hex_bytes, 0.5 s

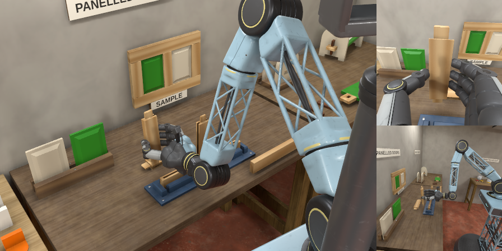R -123 782 1075, -64 12 76, 76 1 65, 44, tips 0 -34 175, 30 34 177, 0 34 177, -30 34 178. Base. Camera 1814, -1 56 83, 100 1 0

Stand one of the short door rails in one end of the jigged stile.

7C78064C5751925804CF0800800800800800800800800800800800800800800800
